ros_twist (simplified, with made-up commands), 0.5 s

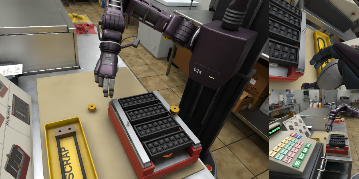R 487 -151 124, -1 0 -100, 76 65 0, 38, tips 12 14 104, 20 65 105, 5 65 105, -8 34 55, -18 33 50. Base. Camera 797 207 484, -62 -51 -60, -70 71 11

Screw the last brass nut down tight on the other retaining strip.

twist: {linear: {x: 0.056, y: -0.102, z: -0.113}, angular: {x: 0.01, y: -0.01, z: 0.99}}
gripper: {position: 0.039}
thumb: {thumb_x: 0.000, thumb_y: 0.000, thumb_z: 0.000}
index: {index_x: 0.000, index_y: 0.000, index_z: 0.000}
middle: {middle_x: 0.000, middle_y: 0.000, middle_z: 0.000}
ring: {ring_x: 0.000, ring_y: 0.000, ring_z: 0.000}
little: {little_x: 0.000, little_y: 0.000, little_z: 0.000}
cmd_vel: {linear: {x: 0.000, y: 0.000}, angular: {z: 0.000}}
